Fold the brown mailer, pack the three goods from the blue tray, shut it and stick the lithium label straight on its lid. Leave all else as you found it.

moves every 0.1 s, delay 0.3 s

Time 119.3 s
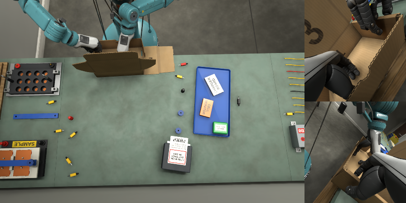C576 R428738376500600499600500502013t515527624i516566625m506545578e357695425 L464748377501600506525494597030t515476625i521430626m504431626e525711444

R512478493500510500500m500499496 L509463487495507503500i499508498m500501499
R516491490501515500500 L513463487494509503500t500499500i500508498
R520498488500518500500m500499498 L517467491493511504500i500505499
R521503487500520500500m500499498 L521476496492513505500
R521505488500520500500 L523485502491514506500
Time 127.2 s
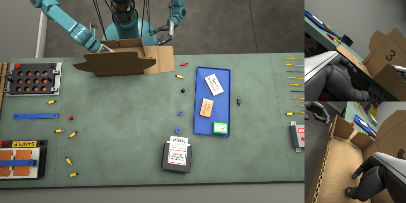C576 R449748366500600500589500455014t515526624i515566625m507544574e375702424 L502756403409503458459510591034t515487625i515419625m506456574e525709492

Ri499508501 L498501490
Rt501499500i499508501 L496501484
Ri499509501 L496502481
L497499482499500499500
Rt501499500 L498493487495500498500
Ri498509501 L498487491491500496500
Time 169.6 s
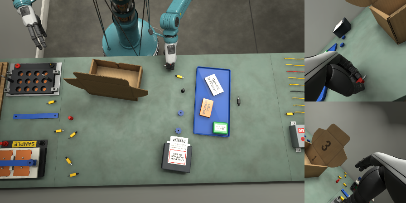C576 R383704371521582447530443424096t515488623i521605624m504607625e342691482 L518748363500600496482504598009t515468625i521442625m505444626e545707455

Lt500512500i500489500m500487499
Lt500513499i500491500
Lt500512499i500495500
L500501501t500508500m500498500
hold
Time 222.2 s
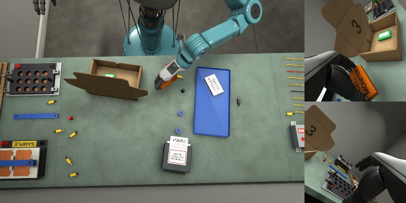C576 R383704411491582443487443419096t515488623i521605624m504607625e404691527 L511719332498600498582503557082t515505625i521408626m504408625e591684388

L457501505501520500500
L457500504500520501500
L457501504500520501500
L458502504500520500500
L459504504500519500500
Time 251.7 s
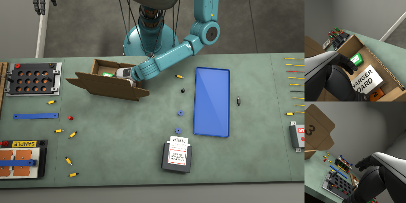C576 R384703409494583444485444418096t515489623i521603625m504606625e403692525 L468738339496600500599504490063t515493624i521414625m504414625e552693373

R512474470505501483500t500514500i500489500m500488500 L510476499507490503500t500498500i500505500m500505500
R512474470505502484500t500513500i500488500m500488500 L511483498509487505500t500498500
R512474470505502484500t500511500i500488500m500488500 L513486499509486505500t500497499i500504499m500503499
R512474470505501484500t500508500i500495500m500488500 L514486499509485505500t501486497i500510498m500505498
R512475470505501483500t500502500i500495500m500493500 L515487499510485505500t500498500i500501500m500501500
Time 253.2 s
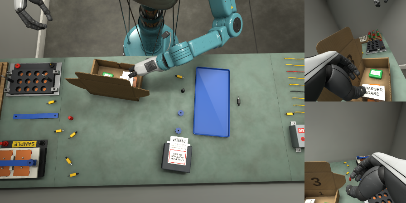C576 R403667368557574465452495412023t515529624i521566625m504568625e386687456 L485704339465590527582515556030t515476624i521431625m504431625e576689380

L515488500509485505500
L515488501509485505500
L515488501510485505500
L515489500509486505500
L509493500506491503500
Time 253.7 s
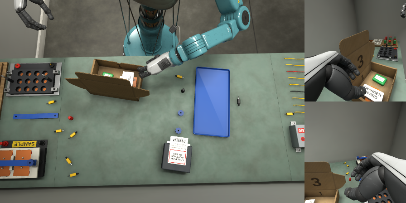C576 R403667368557574464452495413030t515524624i521569626m504569626e386687456 L492698338450581530564512576030t515476624i521431625m504431625e583689385

hold
L500500500
hold
hold
hold
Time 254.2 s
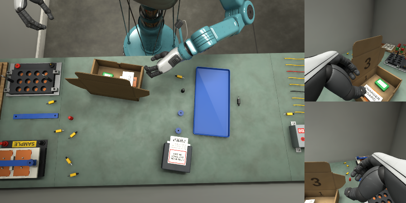C576 R403667368557574464452495413030t515524624i521569626m504569626e386687456 L497693339439574529548505588030t515476624i521431625m504431625e587689390

hold
R499500500
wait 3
B501498504
B503493517
B507487534
B510482549
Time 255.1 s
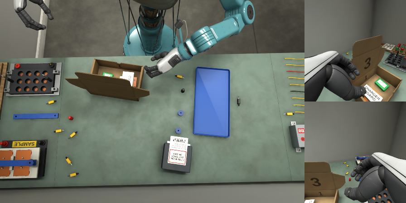C576 R403667368557574464452495413030t515524624i521569626m504569626e386687456 L497693339439574529548505587030t515476624i521431625m504431625e587689390

B513478560
B514476565
B514476565
B513478559
R500500500 B510482548
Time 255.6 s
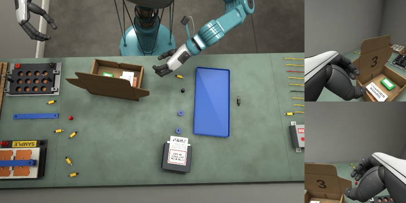C576 R409667356561574473464495407030t515524624i521569626m504569626e380687440 L506693340436574520536505593030t515476624i521431625m504431625e588689404

B507488532
B503495515
hold
hold
hold
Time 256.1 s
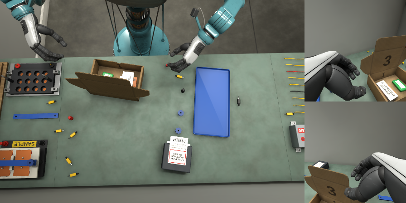C576 R420668339565574486484495401030t515524624i521569626m504569626e375687417 L518693343433574507516505599030t515476624i521431625m504431625e587689422

hold
hold
hold
R503507480501500500500 L484490488
R506515462503500500500 L467481475501500500500
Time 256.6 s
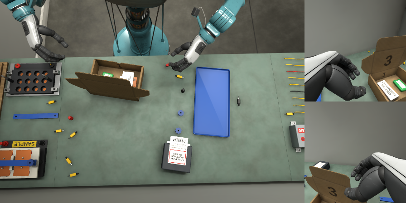C576 R421667339566574486484495401030t515524624i521569626m504569626e375687416 L519693343433574507516505599030t515476624i521431625m504431625e587689423

R510521462 L459477468
R514522474 L459477469501500500500
R518521488 L459475471501500500500
R520522494500500500500 L459475470
R517520496 L459477469501499500500
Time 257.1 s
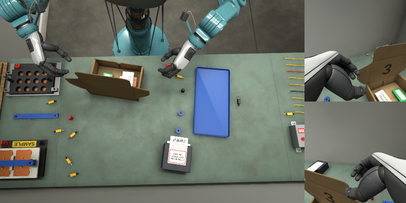C576 R424674327566575488484498401030t515524624i521569626m504570626e380685411 L506686333433574508516504599030t515476624i521431625m504431625e580689409

R513515497 L460480472
R507508499 L465489480
L471501489500500500500
L475513496
L478520500
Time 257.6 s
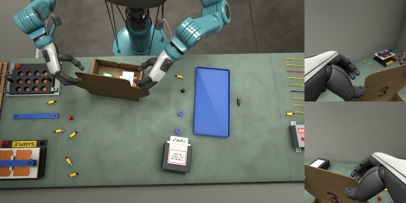C576 R432683324566575488485498401030t515524624i521569626m504570626e386690411 L484675318434574509516502599030t515476624i521431625m504431625e558682384

L483520502
L487515502
L493508501
hold
hold
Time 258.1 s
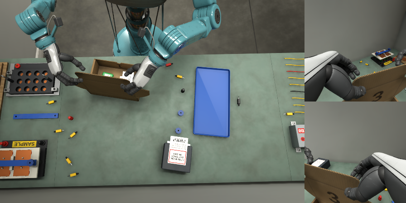C576 R432683324566575488484498401030t515524624i521569626m504570626e386690411 L474682317433574510516502599030t515476624i521431625m504431625e552685383

L500500501
hold
Rt500505500i500494500m500494500 L500500500t500494500i500504500m500505500
hold
Ri500494500m500494500 Li500504500m500505500
Rt500504500i500494500m500494500 Lt500495500i500504500m500505500
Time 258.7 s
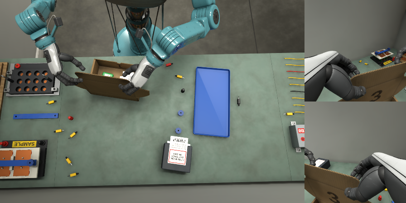C576 R432683324566575488484498401030t515524624i521569626m504570626e386690411 L473683318433574509516502599030t515476624i521431625m504431625e551686384

Rt500503500i500494500m500494500 Lt500496500i500504500m500505500
Rt500503500i500494499m500494499 Lt500496500i500505500m500505500
Rt500504500i500494499m500494499 Lt500495500i500505500m500505500
Rt500504500i500495500m500494500 Li500505500m500505500
Rt500504500 Lt500495500i500505500m500505500
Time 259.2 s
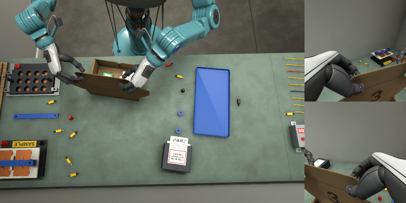C576 R432683324566575488484498401015t515531624i521560626m504560626e386690411 L473683318433574509516502599015t515468624i521437625m504438625e551686384

Rt500504500i500496500m500495500 Lt500495500i500505500m500505500
Rt500504500i500496500 Lt500495500i500505500m500505500
Rt499504500m500499500 Lt500500499i500505500
Rt500502499i500498499m500498499 Lt500496498i500502499m500501499
Rt500505498i500496498m500497498 Lt501491497i499503498m500502498
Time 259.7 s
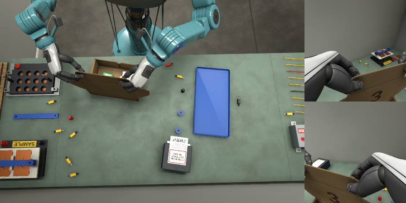C576 R432683324566575488484498401002t516536624i521554626m504553626e386690411 L473683318433574509516502599002t515462625i521444626m504446626e551686384

Rt501509496i499494497m501496497 Lt501487496i499504498m500503498
Rt501510497m501496498 Li499504498
Rt501510497 Li500505498
Lm501504498
R500500502496500500500m500496498 L501500502496500500500t501490497
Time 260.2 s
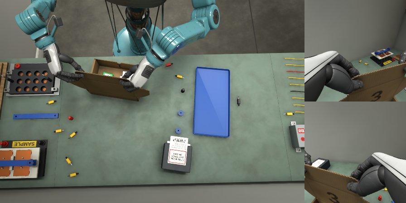C576 R432683324566575488484498401000t516538624i521551625m504552625e386690411 L473683318433574509516502599000t515461624i521447625m504447626e551686384

R501500506489500501500i500494497 L501501505488500502500
R501501509483500503500 L502501508483500503500
R502502510481500503500 L502502509481500503500
R501503509480500503500 L502503508481500503500
R501504508481500503500 L501504508481500503500
R501505507481500503500t500508497i499491497 L501505508481500503500
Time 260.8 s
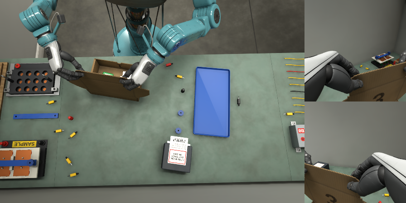C576 R432683325564573478485484402000t516538624i521552625m504551625e385694417 L473683319432573499516516597000t516460624i521446625m505447625e554690388

R501506506481500503500 L501507507480500503500
R501508506481500503500 L501508506480500503500t499492497i499508497
R501510505481500503500 L501510505481500503500
R501512504481500503500 L500511504482500503500
R501513503482501504500t498506498m500497499 L500513503482500502500
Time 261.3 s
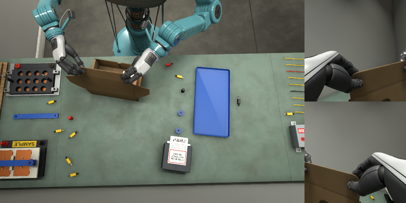C576 R433684329561565454486451414000t517539623i521554626m504551625e385702431 L473684322428565475514549586000t517459624i521444626m505447625e558698401

R501515501482501504500 L500515501481500502500
R501516500482500504500 L500516500481499503500t497494498m500504498
R500517499482500503500 L499517499482499503500
R500517498482500503500t496505498i499488495 L499516499482500502500t497495498i499511496
R500516498481500503500 L500515499481500502500
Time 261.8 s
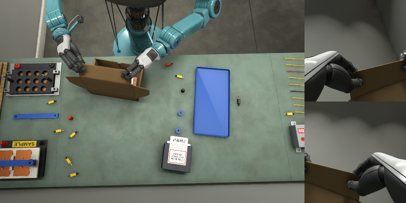C576 R433686331557548433489424436000t518541623i521555626m504551625e384706441 L474686325425548455510576564000t517458623i521443626m505447625e560703411

R500515498481500504500t497506498i499490496 L500515499481500503500
R500515497482500504500 L500515498482500503500i500508497
R500515496482500504500 L499515497482500503500
R499516495481500503500i499492497 L499515496481500503500
R499517495481500503500 L499516495481500503500
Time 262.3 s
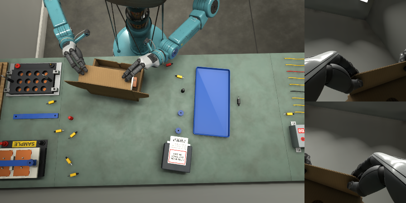C576 R433691331555525420494406466000t516539623i521552625m504552626e379703441 L474691324423525442505594534000t516460624i521446625m504446626e558705414

R499520492482500504500 L499519492481500502500
R498525488483500504500 L499524489482500502500t498492497i499506498m500506497
R498522489487500503500 L498521490487500502500
R499513493i500494498m501493497 L499512494494500501500
Lt501490497i499503498
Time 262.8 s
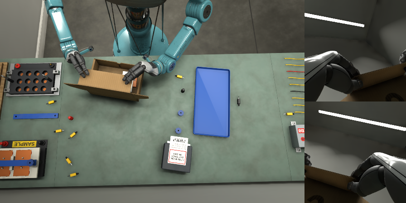C576 R433697329554499416499400500000t515538624i521551625m504553626e384702432 L473698322422500437500600500000t515460624i522447625m504446626e549705408

Rt501509497i499495498
hold
hold
R501496502508500499500t501507498i500496498m500493497 L501495503507500499500t501493498i500503499m500507497
R501488507515500498500t500502499i500499499m500498499 L502487509514500498500t500498499i500501500m500502499
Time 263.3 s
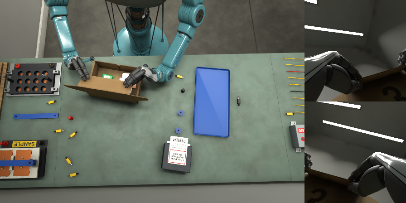C576 R432701327554490416502401513001t514537624i521551625m504555627e391701423 L473702320422491438498599488001t513461624i521448624m504443627e541703401

R501483512519500497500t500499500i500501500m500501500 L503482513518500498500t500501500i500499500m500499500
R501483512520500497500t500499500i500501500m500502500 L504482512519500498500t500502500i500499500m500498500
R499485509520500497500t500498500i500502500m500503500 L504483509520500497500t500502500i500498500m500497500
R498486508520500496500t500497500i500502500m500503500 L505484508520500497500t500503500i500498500m500497500
R498485508520500496500t500494500i500507500m500507500 L505485507519500497500t500506500i500494500m500494500
